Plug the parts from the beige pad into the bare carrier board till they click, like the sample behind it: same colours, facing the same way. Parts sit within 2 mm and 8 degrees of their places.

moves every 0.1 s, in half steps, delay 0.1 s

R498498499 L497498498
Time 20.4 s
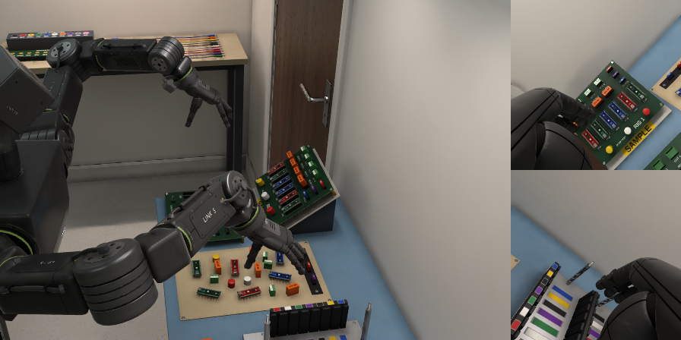C532 R513693472500600500600500507081t513490603i518589604m503590605r489590602l476588586e454641403 L474678586500600500400500493080t513510603i518411604m503410605r489410602l476412586e384651614

hold
Li501500500r500509501l500502501
Lm501500500r500536496l502520506
R498500496 Li502500500m502500500r502554473l505545497
Lr502546457l506552474
Lr502522461l504535460
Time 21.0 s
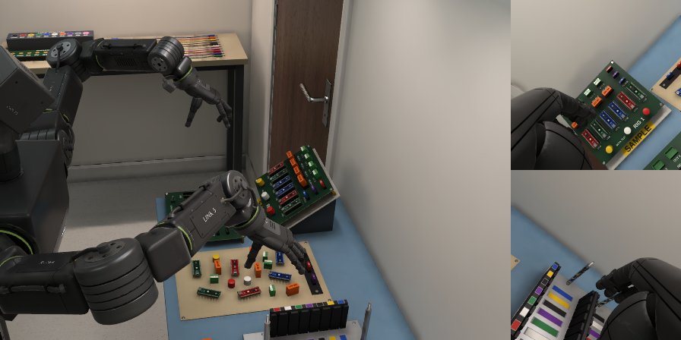C532 R513693472500600500600500507081t513490603i518589604m503590605r489590602l476588586e454642402 L474678586500600500400500493080t513510603i519411604m505410605r490456589l479444590e384651614

Lr501504479
Ll500501486
Lr500500498l501500498
R498496499 L498496499r500500497l500499498
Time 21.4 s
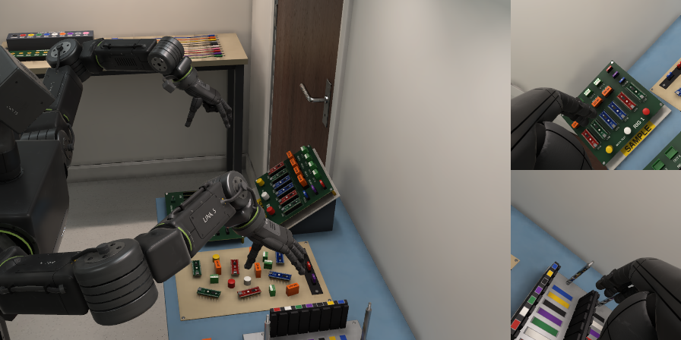C532 R513693472500600500600500507081t513490603i518589604m503590605r489590602l476588586e454642402 L474678586500600500400500493080t513511603i520411604m505410605r492467559l482468552e384651614

R498490499e502492501 L498490499r500500498l501500498e501488498
R498478499e502480501 L497480498r500500498e501478498
R497466498e502468501 L497468498l500500499e500466500
R497456498e502458501 L497456498e503454499
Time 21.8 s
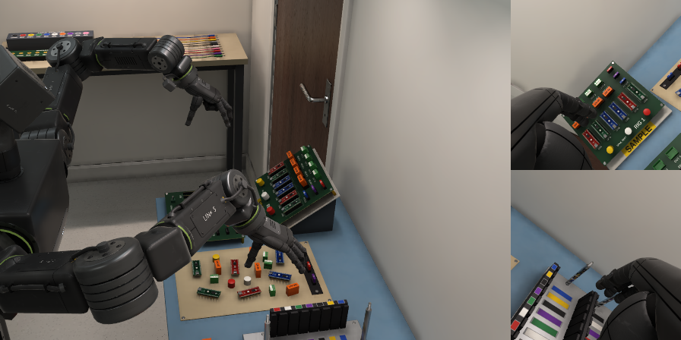C532 R513691472500600500600500507081t513490603i518589604m503590605r489590602l476588586e454639403 L474676586500600500400500493080t513511603i520411604m505410605r492467556l483468551e384649614

R497446498e500450500 L497444498e501444498
R497436498e499444502 L498434496e502436497
R499434497e499444502 L498434496e502436497
R498438499e499444502 L498438499e501438498
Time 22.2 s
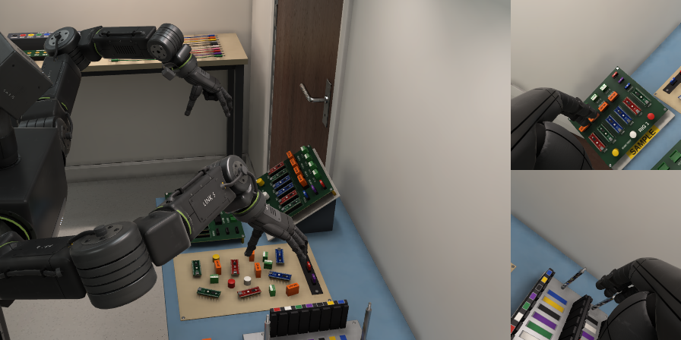C532 R513683472500600500600500507081t513490603i518589604m503590605r489590602l476588586e454630402 L474667586500600500400500493080t513511603i520411604m505410605r492467556l482467550e384639614

R498442499e502446501 L498442499e501442498
R497444498e502446501 L498444499e501442498
R497442498e500446500 L497442498e501442498
R498444496e500448500 L497444498e501444498
